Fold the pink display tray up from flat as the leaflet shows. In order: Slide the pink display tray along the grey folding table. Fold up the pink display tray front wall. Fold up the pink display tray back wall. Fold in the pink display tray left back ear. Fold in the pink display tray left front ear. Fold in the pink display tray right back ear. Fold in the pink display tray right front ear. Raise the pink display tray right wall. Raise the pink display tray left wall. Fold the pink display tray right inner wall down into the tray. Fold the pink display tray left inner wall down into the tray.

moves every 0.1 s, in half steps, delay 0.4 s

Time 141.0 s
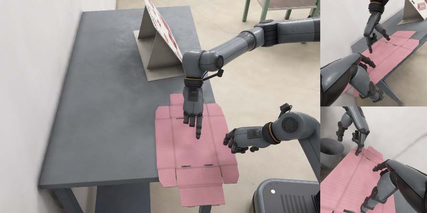C546 R525698414500600499486499401068t517489623i529603624m506544575r487540567e598654490 L559698390495599515598507483046t517495621i527410625m506456575r487460567e622682301

Lt501489496i500505503m500500497r500500497
Lt500499500i500501498m500501500r500500499
R498508502 Lt500497500i500507494m500500499r500500499
R500518502 Lt499504500i500496498m500500501r500500502
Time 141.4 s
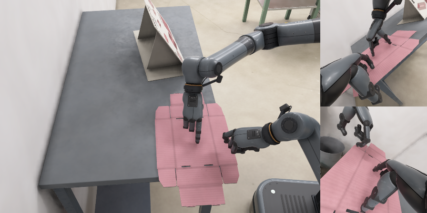C546 R525702414500600499486499401067t517489623i529603624m506544575r487540567e599657490 L559698390496599514598507483031t517486610i527422611m506456575r487460567e622682301

R502526500 Lt500503499i500498497m500500501
R500530498 Li500498498r500500501
R500530500
Rt500502501
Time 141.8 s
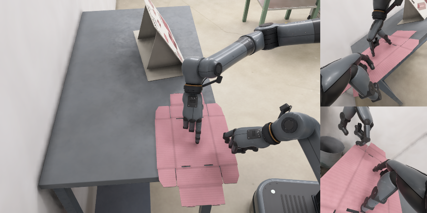C546 R525703414500600499486499401067t517489623i529603624m506544575r487540567e599657490 L559698390496599514598507483024t518482609i526425611m506456574r487460565e622682301

R503528504502502498500t500503501
R509528502502504498500
R517528503502504498500t501504501
R525528503502504498500i500501500
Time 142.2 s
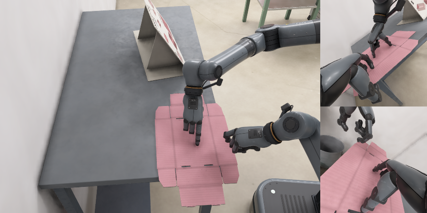C546 R525705414499600498486498401069t517487622i529603625m506544575r487540567e599658489 L560698390495599514598507483029t517485608i527423609m506456575r487460567e622682301

R529526502501504496500
R527526503499504496500t506503502
Rt507503502i500499500
R505528503t508503502
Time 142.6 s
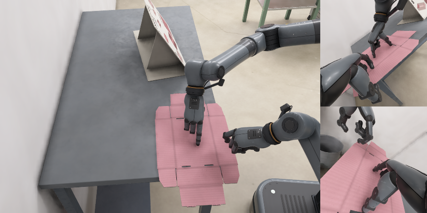C546 R527705414498600498483498401068t513488622i529603624m506544575r487540567e601659491 L559698390496599514598507483029t517485608i527423609m506456575r487460567e622682301

R500528502t509503501
Rt509504502
Rt509504502
Rt510505502
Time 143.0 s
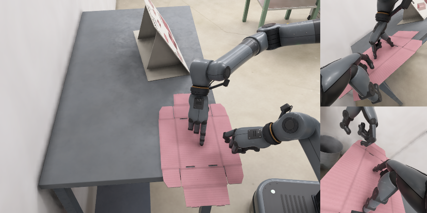C546 R530705414498600498482498402068t512489622i529603624m506544575r487540567e603660493 L559698390495599515598507483029t517485608i527423609m506456575r487460567e622682301

Rt507503501i500500501
Rt504505502i500496501m500500499r500500499 L499514504502498512500
Rt502511503i499491502m500500497r500500497 L505534513507492535500
Rt502509503i499492502 L507546515507492537500
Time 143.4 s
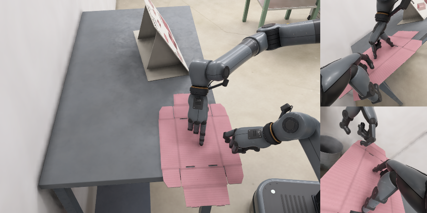C546 R529705414498600498482498402068t514488622i529602625m506544575r487540567e602660493 L560698390495599514598507483029t517485608i527423609m506456575r487460567e622682301

Rt503507502i500494502m500500497r500500497 L502552510504498520500
Rt504505502i500496502m500500497r500500497 L484544503
Rt504504501i500497501m500500497 L469524498
Rt504505502i500496501m500500499r500501499 L467502498e480494500
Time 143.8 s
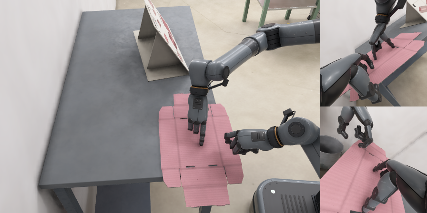C546 R529705414499600498482498402068t513489622i529603624m506544573r487540565e602660493 L560702391479596517596523487029t517485608i527423609m506456575r487460567e628684300

R503528505502500498500t504508503i500494502m500500499r500501498 L480486500
Rt504506502i500496501m500500498 L490478500
Rt504507502i500495501m500500499 L494474501498500498500
Rm500500499 L492472500496500499500
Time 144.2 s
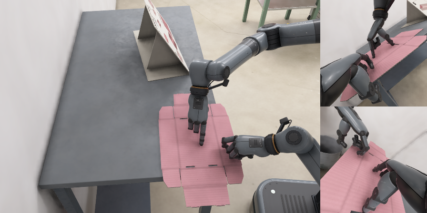C546 R530705414499600498482498402068t513488622i529602625m506544569r487540562e603660493 L556709392474595518595528488029t517485608i527423609m506456575r487460567e633686300

Rt504505502i500495502 L488468500494498499500
Rt504504502i500496502 L482468502494498499500
Rt504503501i500497501m500500501r500500501 L478468500491498498500
R503528504m500500502r500500502 L469470500491498498500
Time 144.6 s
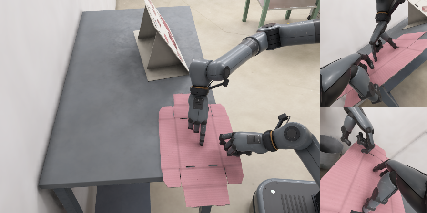C546 R530705414498600498482498402068t513489622i529603624m506544568r487541560e603660493 L555704392475595517595528487029t517485608i527423609m506456575r487460567e629685301

Rt504506502i500495501 L462474502491496498500
Rt504505502i500496501 L457484500489496498500e454490517
Rt504504502i500498501 L455494501492498500500e460488514
Rm500500501 L457502498494500499500
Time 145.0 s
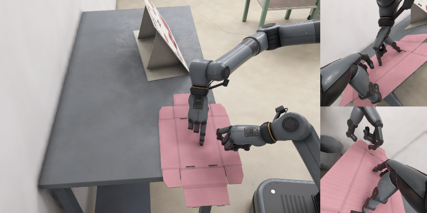C546 R530705414498600498482498402068t513489622i529603625m506544568r487541561e603660493 L551696391475596511596526487029t517485608i527423609m506456575r487460567e622684303

Rt504505502i500498501r500499501 L461510498
Rt504508503i500495502m500500499r500500499 L465516499
Rt504506502i500496501 L471518500
Rt504505502i500497501 L480514500
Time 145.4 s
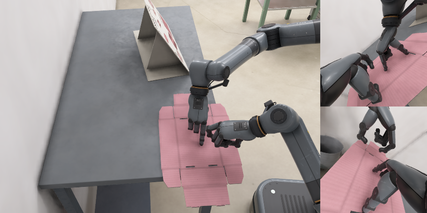C546 R529705414498600498482498402068t513488622i529602625m506544569r487541562e603660493 L542693391476597505596525487029t517485608i527423609m506456575r487460567e613682307

Rt504504502
Rt504507502i500495501
Rm500500499r500500499
hold
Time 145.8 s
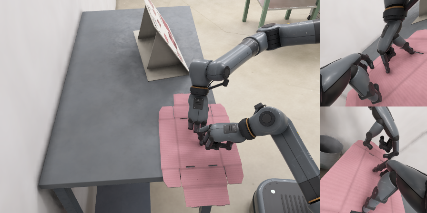C546 R530705414498600498482498402067t513489622i529602625m506544569r487541561e603660493 L536696391476597504596524487029t517485608i527423609m506456575r487460567e611682308

Rt504505502i500495502
Rt504504502i500496502
Rt504503501i500497501m500500501r500500501 L494506501
Ri500498501m500500502r500500502 L492506502
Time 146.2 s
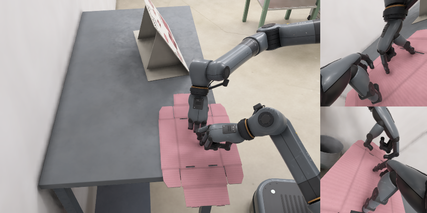C546 R530705414499600498482498402068t513489622i529603624m506544568r487541561e603660493 L536696391476597504596525487029t517485608i527423609m506456575r487460567e611682309

Rt503502501m500500503r500499503
Ri500499500m500500503
Ri500499500r500500502
Rm500500502r500500502 L500498500
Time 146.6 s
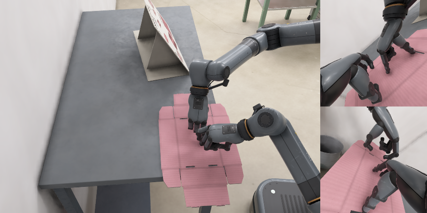C546 R530705414499600498482498402067t513489622i529602625m506544568r487541561e603660493 L535697391476597504596525487029t517485608i527423609m506456575r487460567e611682309

L529474500
L561452500502500500500
Rm500500501 L580478502508500500500e535506479
Rt504502501r500500501 L588522501512502500500
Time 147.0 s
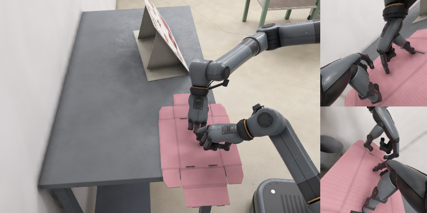C546 R530705414499600498482498402068t513488622i529604624m506544572r487541564e603660493 L535697391476597504596525487029t517485608i527423609m506456575r487460567e611682309

L576560501515504501500
L555580501515504501500
L527576501510504500500
L500562500
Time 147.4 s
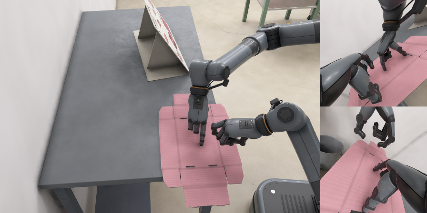C546 R530705414499600498482498402068t513489622i529604624m506544573r487540565e603660493 L549691391475596508596526488029t517485608i527423609m506456575r487460567e615683306

L478538500
L467514500e482496502
L471494500
L484482499
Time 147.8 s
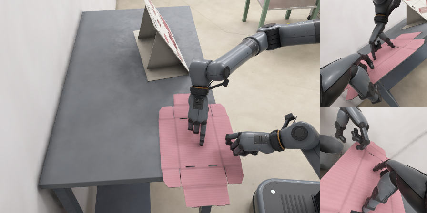C546 R530705414499600498482498402069t513488622i529604624m506544573r487540566e603660493 L560706392474595517595528487029t517485608i527423609m506456575r487460567e632685300

L492476500
L494472499498498498500
L490470502496498499500
L486468503494498499500
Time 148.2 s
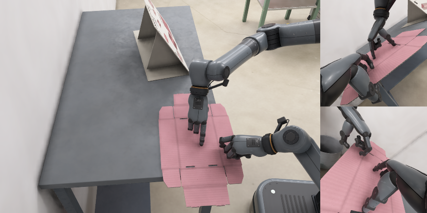C546 R530705414499600498482498402069t514488622i529604624m506544573r487540566e603660493 L555708392475595517595528487029t517485608i527423609m506456575r487460567e630685300

L480468500491498498500
L473470499491498498500
L467474500491498498500
L460478502489498498500
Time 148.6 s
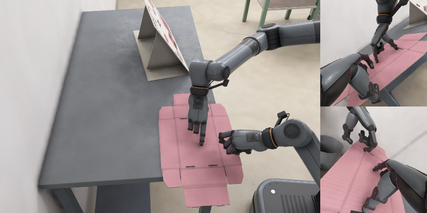C546 R530705414499600498482498402069t514488622i529604624m506544573r487540566e603660493 L554701391475596515595527488029t518485608i527423609m506456575r487460567e626684301

L455486501490498500500e456486517
L455496499492498500500
L459506498
L463514499
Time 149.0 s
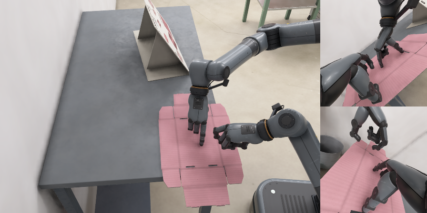C546 R530705414499600498482498402069t514488622i529604624m506544573r487540566e603660493 L548695391476597508596525488029t518485608i527423609m506456575r487460567e619684305

L467516498
L473516499
L484512499
hold
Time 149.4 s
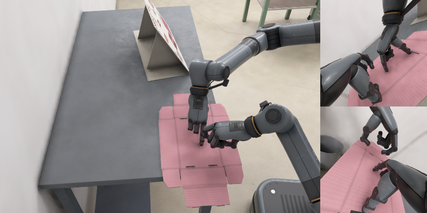C546 R530705414499600498482498402069t514488622i529604624m506544573r487540566e603660493 L539694391476597503596524487029t518485608i527423609m506456575r487460567e611681308

hold
L531474502
L566452503504500499500
L584480504508502500500e538508478
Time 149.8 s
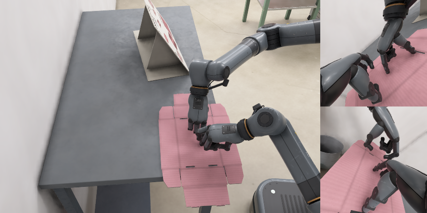C546 R530705414499600498482498402069t514488622i529604624m506544573r487540566e603660493 L535697391476597503596524487029t518485608i527423609m506456575r487460567e610681308

L586526503513504502500e566512464
L574562502515504501500e584514461
L553580502515504501500e583508465
L525576501510502500500e557504478
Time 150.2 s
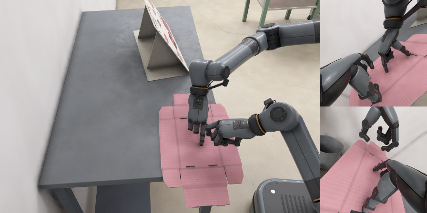C546 R530705414499600498482498402069t514488622i529604624m506544573r487540566e603660493 L545690391475597506596525488029t518485608i527423609m506456575r487460567e612682308

L498560500
L476534501
L467512498
L473494499
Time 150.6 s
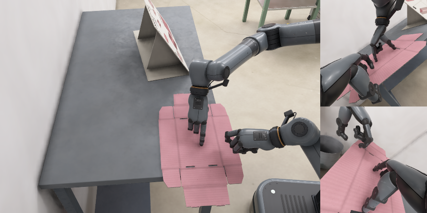C546 R530705414499600498482498402069t514488622i529604624m506544573r487540566e602660493 L560704392474595516595528488029t518485608i527423609m506456575r487460567e628684300

L484482499
L490474500
L494472499498500498500
L490470502496500499500
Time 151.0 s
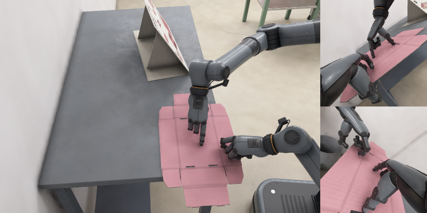C546 R530705414499600498482498402069t514488622i529604624m506544573r487540566e602660493 L556709391475595517595528488029t518485608i527423609m506456575r487460567e630685300

L486470501494498499500
L480468502492496500500
L474468501489498498500e456492515
L465472501489498498500e454488515
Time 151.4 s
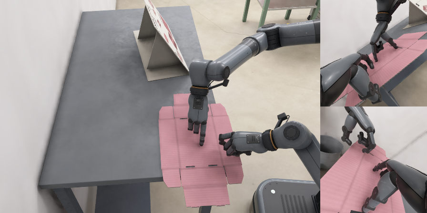C546 R530705414499600498482498402069t514488622i529604624m506544573r487540566e602660493 L554703391475595516595527488029t518485608i527423609m506456575r487460567e627684300

L459480500491498498500e459490518
L457490500491498498500e463492518
L457498498492498500500e468492514
L457506498496498499500e480494510
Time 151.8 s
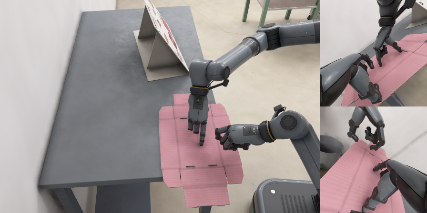C546 R530705414499600498482498402069t514488622i529604624m506544573r487540566e602660493 L550696391475596509596526487029t518485608i527423609m506456575r487460567e620683303

L461514500e489496506
L469516498
L477518498
L485512499
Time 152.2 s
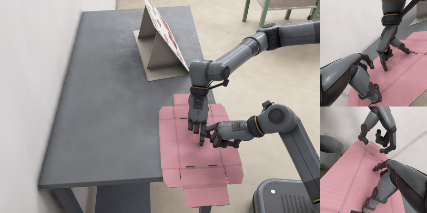C546 R530705414499600498482498402069t514488622i529604624m506544573r487540566e602660493 L541694391476597503596524488029t518485608i527423609m506456575r487460567e611681307

hold
L496502501
hold
L502498502
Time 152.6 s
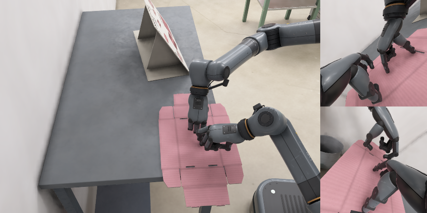C546 R530705414499600498482498402069t514488622i529604624m506544573r487540566e603660493 L536697390476597503596524488029t518485608i527423609m506456575r487460567e610681308

L531472502
L562452504504502501500
L580480504509502502500
L584526504513502502500e565514469
L574562502515504501500e582510459
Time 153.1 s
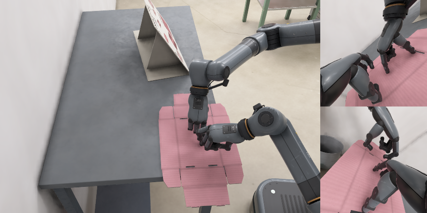C546 R530705414499600498482498402069t514488622i529604624m506544573r487540566e603660493 L537696391476597503596524488029t518485608i527423609m506456575r487460567e610681308

L553580502515506501500e582506463
L525578501510504500500e557504478
L498558500
L477534498
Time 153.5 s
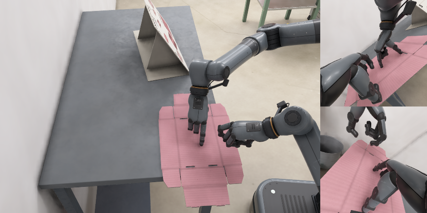C546 R530705414499600498482498402069t514488622i529604624m506544573r487540566e602660493 L554695392474596511596527488029t518485608i527423609m506456575r487460567e619683304

L467512498
L471492500
L484482501
L492476500
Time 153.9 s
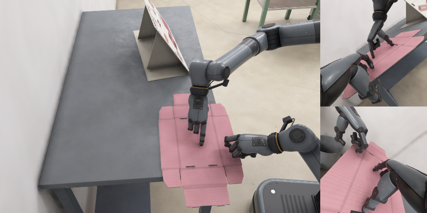C546 R530705414499600498482498402069t514488622i529604624m506544573r487540566e603660493 L559709392474595517595528488029t518485608i527423609m506456575r487460567e631684299

L492472500498498498500
L490468500494498499500
L486466501494498499500t499499499
L480464502491498498500e462492512
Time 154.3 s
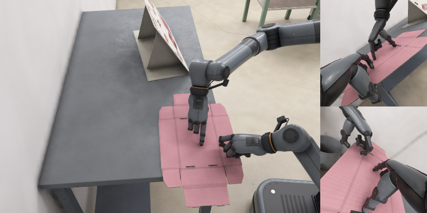C546 R530705414499600498482498402069t514488622i529604624m506544573r487540566e603660493 L555707392474595517595528488029t518485608i527423609m506456575r487460567e628684300

L474464501491498498500e454490515
L465472501491498498500
L459480500489498498500
L457488500489498498500
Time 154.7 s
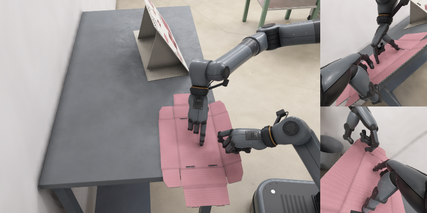C546 R530705414499600498482498402069t514488622i529604624m506544573r487540566e603660493 L553700392474596513596527488030t518486608i527423609m506456575r487460567e624684301

L457498500491498498500
L457506498
L461514498
L469518498
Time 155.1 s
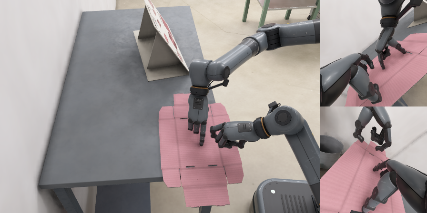C546 R530705414499600498482498402069t514488622i529604624m506544573r487540566e602660493 L545694391475597506596525487028t517485608i527423609m506456575r487460567e615682305

L475518499
hold
L494504501
hold
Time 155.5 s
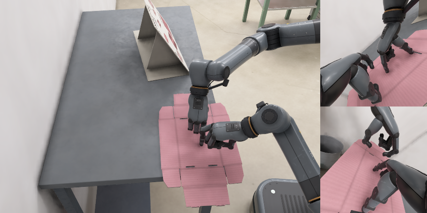C546 R530705414499600498482498402069t514488622i529604624m506544573r487540566e602660493 L537695391476597503596524487028t517485608i527423609m506456575r487460567e610681308

L496504501
L502498500
L531472500502500500500e504496491
L562454502504500501500e513498485
L582482502508502500500e538508478
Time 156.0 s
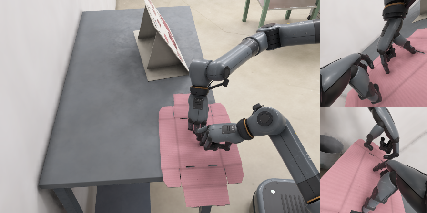C546 R530705414499600498482498402069t514488622i529604624m506544573r487540566e603660493 L535697391476597503596524487028t517485608i527423609m506456575r487460567e609681308

L586526503513504502500e567516468
L572562502516504501500e582516463
L551580500515504501500e581510467
L523576502508504500500e555504481
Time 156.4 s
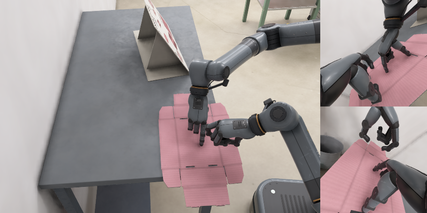C546 R530705414499600498482498402069t514488622i529604624m506544573r487540566e603660493 L545690391475597506596526488028t517485608i527423609m506456575r487460567e611680306

L494558501e523502493
L471534500502500498500e498500502
L461510500e485498505
L469490498e482496504
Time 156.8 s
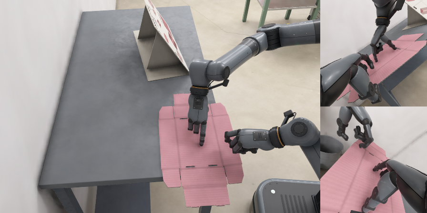C546 R530705414499600498482498402069t514488622i529604624m506544573r487540566e602660493 L559703392474595516595528488028t517485608i527423609m506456575r487460567e627683299

L482480500e484496501
L488472500498498500500e480496504
L485468499494498499500
L482466502492498500500
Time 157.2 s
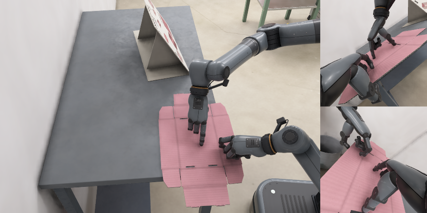C546 R530705414499600498482498402069t514488622i529604624m506544573r487540566e603660493 L554709392475595517595527488029t517485608i527423609m506456575r487460567e628683299

L478466500492498500500
R503528504 L471466500491498498500
L465468501491498498500t500498499
L457476500489498498500
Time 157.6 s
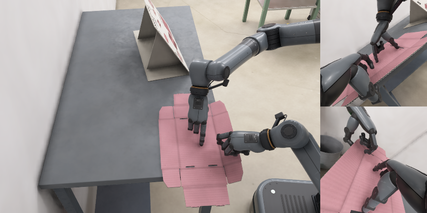C546 R529705414499600498482498402069t514488622i529604624m506544573r487540566e603660493 L552703391475596514596527488030t517486608i527423609m506456575r487460567e624683300

L451484500489496498500
L451496500
L455506499496500499500
L461514498
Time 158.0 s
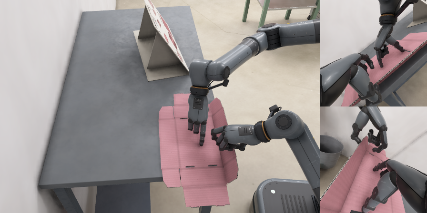C546 R529705414499600498482498402069t514488622i529604624m506544573r487540566e603660493 L546697391475597508596526488030t517486608i527423609m506456575r487460567e617682303

L469516498
L481514498
L489510498
Lt500499500
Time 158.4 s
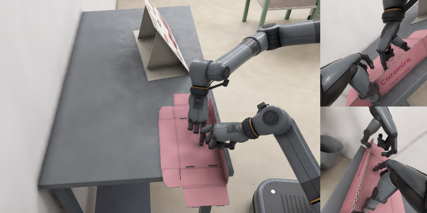C546 R530705414498600498482498402069t514488622i529604624m506544573r487540566e602660493 L538696391476597503596524487029t517485608i527423609m506456575r487460567e610680307

hold
L496506501
L511496502e501496494
L529488502
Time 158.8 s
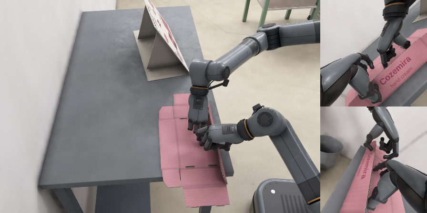C546 R530705414498600498482498402069t514488622i529604624m506544573r487540566e602660493 L535697391476597503596524487028t517484608i527423609m506456575r487460567e610680308

L543490502504500501500t500501500
L547492501506500499500
L518478500499500486500
L476464501491502475500
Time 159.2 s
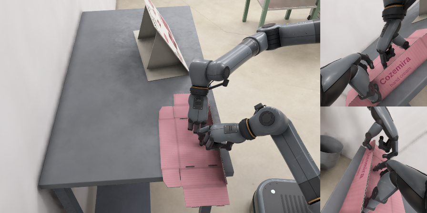C546 R529705414499600498482498402069t514488622i529604624m506544573r487540566e602660493 L538696391476597503596524487028t517484608i527423609m506456575r487460567e610680307

L425478501491508473500
L392504499494512479500e438466527
L378518494495516483500e444462524
L377524488495520485500e448464525
